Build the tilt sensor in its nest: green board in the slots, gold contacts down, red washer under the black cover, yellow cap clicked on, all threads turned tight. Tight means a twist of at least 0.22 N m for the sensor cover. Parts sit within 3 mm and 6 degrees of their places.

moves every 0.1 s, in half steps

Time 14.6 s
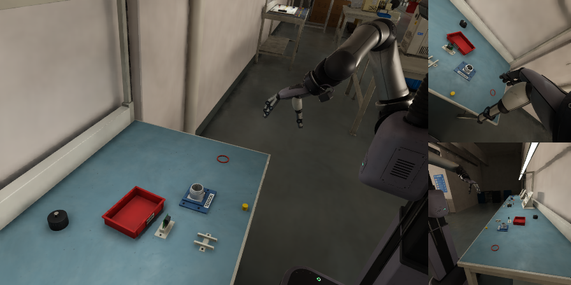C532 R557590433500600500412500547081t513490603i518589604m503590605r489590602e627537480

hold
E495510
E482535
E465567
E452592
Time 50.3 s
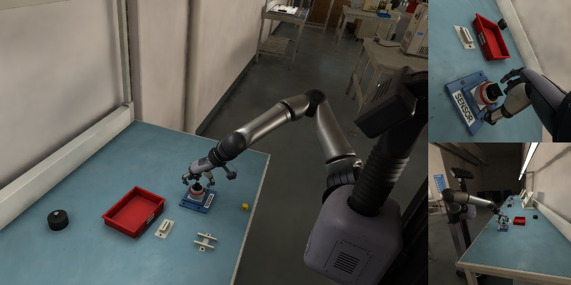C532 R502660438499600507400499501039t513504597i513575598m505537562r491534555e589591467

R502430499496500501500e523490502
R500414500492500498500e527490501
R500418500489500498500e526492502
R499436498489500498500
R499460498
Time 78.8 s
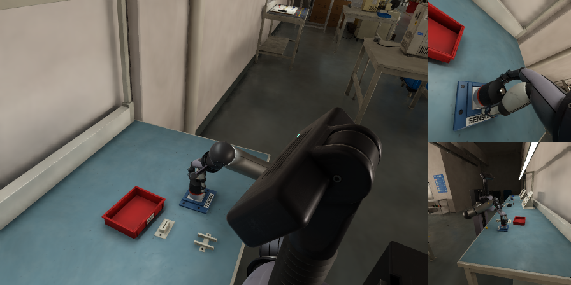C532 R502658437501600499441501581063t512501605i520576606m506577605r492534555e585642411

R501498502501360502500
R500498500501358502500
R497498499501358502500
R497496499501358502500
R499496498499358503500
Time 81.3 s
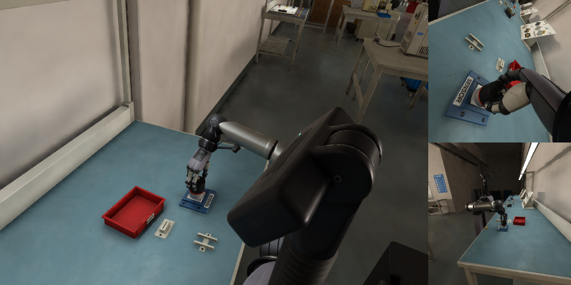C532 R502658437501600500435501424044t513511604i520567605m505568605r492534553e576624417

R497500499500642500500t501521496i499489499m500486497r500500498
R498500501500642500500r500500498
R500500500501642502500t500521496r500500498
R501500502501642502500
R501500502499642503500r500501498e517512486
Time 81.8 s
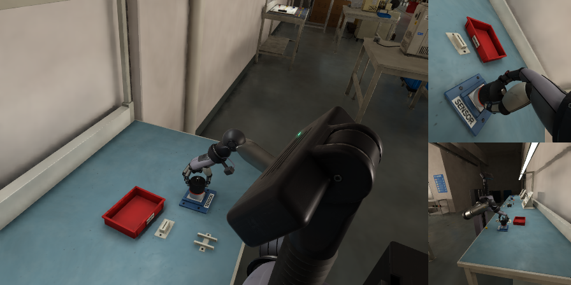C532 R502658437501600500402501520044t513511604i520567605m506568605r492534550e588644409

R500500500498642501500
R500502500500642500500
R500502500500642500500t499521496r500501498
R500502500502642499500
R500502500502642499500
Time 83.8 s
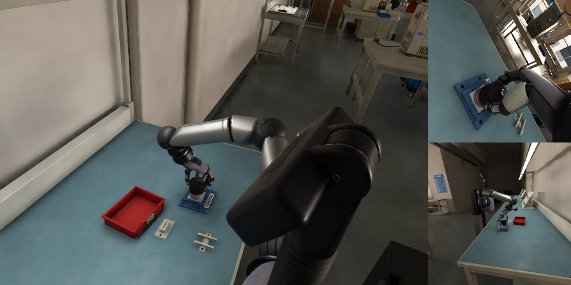C532 R502658438500600500600500502044t512510604i520566605m505568605r492536547e544590411

R501496497500484500500t500499500i500501500m501500500
R499496498500472500500t500498500i500502500m500502500
R499498498500446500500t499497500i500503500m500503500
R499498498500422500500t499497500i500504500m500504500e539490498
R501498497500394500500t500493500i500509500m500508500r500499503
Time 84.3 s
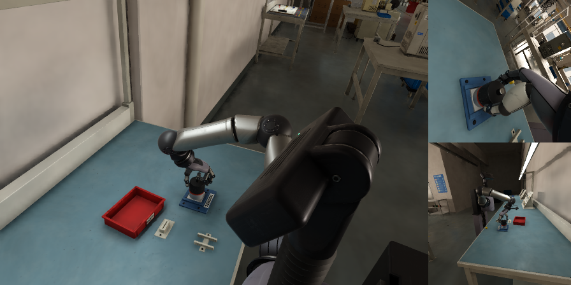C532 R502658438500600500595500530051t512507604i520569605m506571605r492536547e546588409

R501498497500382500500t500495500m500506500r500499504e580502502
R501498497500400500500t501497500r500500505
R501498497502430499500r500499505
R499498498502452499500r500499504
R499498498500462500500r500499503
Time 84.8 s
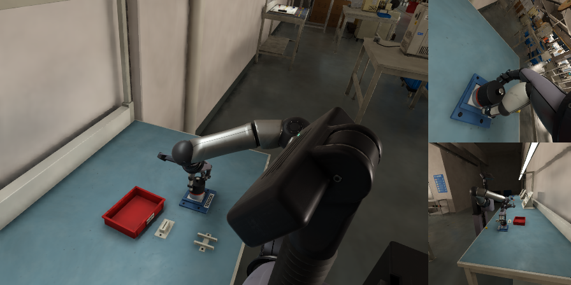C532 R502658438500600500556500583062t512502604i520577605m506577605r492534554e559588409

R499498498500466500500e535514503
R498500497500464500500r500500501e543542517
R498500497500464500500e554598538
R499500498500464500500e558626543
R500500500500454500500
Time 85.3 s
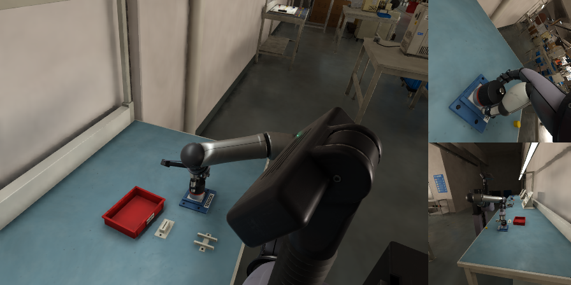C532 R502658437500600500528500596063t513502604i520577605m506577605r492534555e569601414

R500498500501444502500
R501498497501434502500
R502500499500428500500i499500500e538658489
R502502499500408500500e545628470
R502502499502384499500e556594458
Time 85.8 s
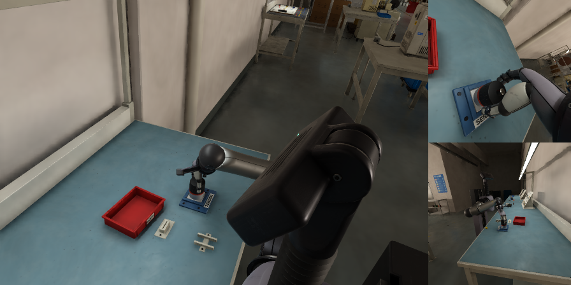C532 R501658437500600499472501596063t513502604i520577605m506577605r492534555e579635415

R504498499503368501500
R504496502503362501500e543546464
R501496502503360501500
R498498501501358502500
R497498499501358502500
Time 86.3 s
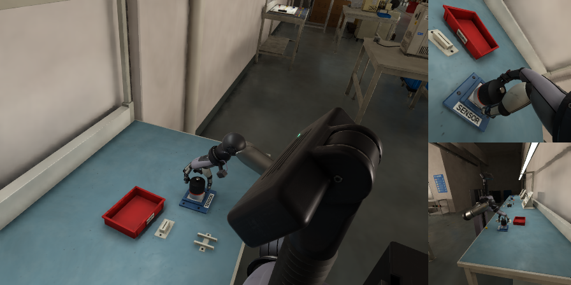C532 R502658437501600499406501534063t513502604i519577605m506577605r492534555e587645409

R499498498501358502500
R499498498501358502500
R499496498499358503500
R497496499499358503500
R497496499499358503500
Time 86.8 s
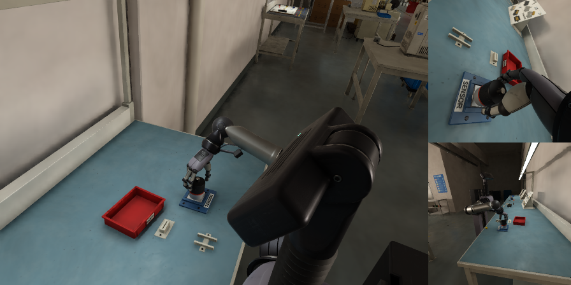C532 R502658438501600500432501426063t513502604i519577605m506577605r492534555e578628416

R499496498501358502500
R498496497500360500500
R498498497500372500500
R495498496498390501500t500505500i500496500m499496500
R498498497498416501500i500495500m499495500
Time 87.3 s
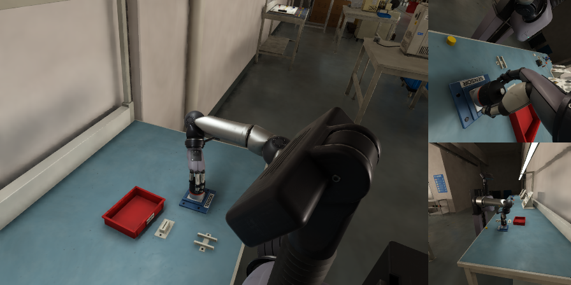C532 R502658438500600500521500402059t513504604i519575605m505575605r492534555e556609419

R499498498500440500500t500505500
Rt500505500i501495500m500495500
R501498497500492500500t500505500i501495500m500495500
R501498497500516500500t500505500i500495500m500495500
R501500497500534500500t500504500i500495500m500495500e522514504
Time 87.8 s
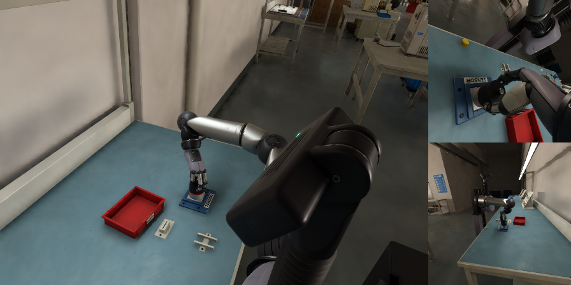C532 R502658437500600500534500406047t512509604i520569605m505569606r492534555e551607419

R502500499500558500500t500505500i499498500m500498499
R502500499500580500500t501513499i499495500m500495499r500500498
R500500500500604500500t502521497i499491499m500491498
R500502500500624500500t503522496i499490499m500489498r500500497
R501502497500634500500t503522496i499488498m500488497
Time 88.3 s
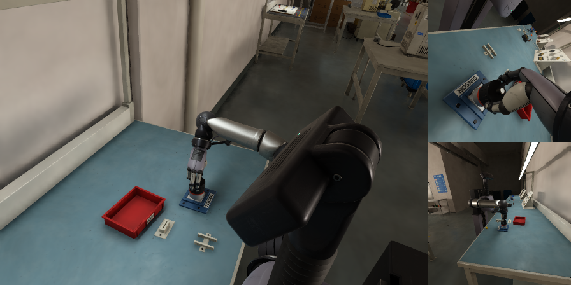C532 R502658438500600501466501406044t512512604i520569605m505569605r492534553e565613419

R501502497500638500500m500487497r500500498
R498504497498638501500r500500498e592634468
R499502498499640503500t504522496r500500498
R500502500500640500500
R500502500500640500500i499489499m499489498r500500498
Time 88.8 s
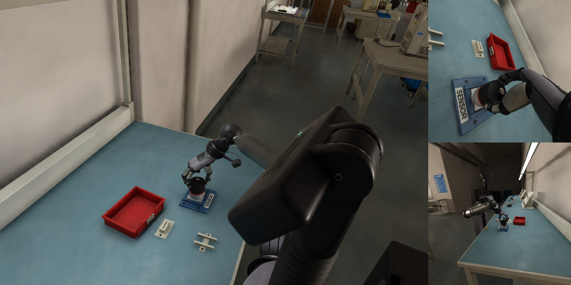C532 R502658437501600500404500472044t512511605i520568605m505567605r492534550e584638412

R500502500500640500500
R500502500501640502500
R500502500503640501500r500501498
R499502498502640499500
R499502498502640499500
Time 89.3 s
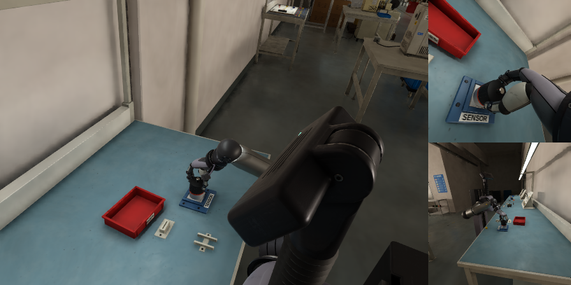C532 R502658437500600499428501569044t513511605i520568605m505568605r492535548e588641409

R499502498502640499500
R499502498502640499500r500501499
R500502500502640499500
R500502500503640498500
R500502500502640496500e392394519
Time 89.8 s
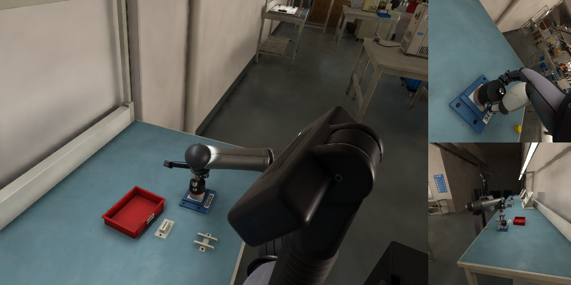C532 R502658437498600499534501594044t513511605i520568605m504567605r492536546e573621418

R499502498499640496500e391392503
R499502498499638496500e394394489
R500502500501626497500e408402477
R500502500501610497500e422418473
R500500500502584499500e440440475
